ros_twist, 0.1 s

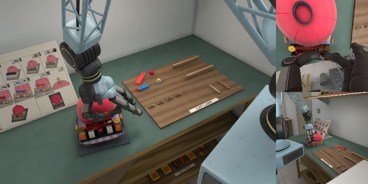R 551 198 102, -6 -12 -99, -50 -86 13, 11, tips 0 -18 158, 30 99 174, 0 16 160, -30 108 170. Camera 77 481 656, 56 -52 -64, -71 -70 -6

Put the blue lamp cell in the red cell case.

twist: {linear: {x: -0.038, y: -0.067, z: 0.107}, angular: {x: 0.09, y: -0.01, z: 0.07}}
gripper: {position: 0.029}
thumb: {thumb_x: 0.000, thumb_y: -0.032, thumb_z: 0.001}
index: {index_x: 0.000, index_y: 0.017, index_z: -0.019}
middle: {middle_x: 0.000, middle_y: 0.033, middle_z: 0.000}
ring: {ring_x: 0.000, ring_y: 0.069, ring_z: -0.060}
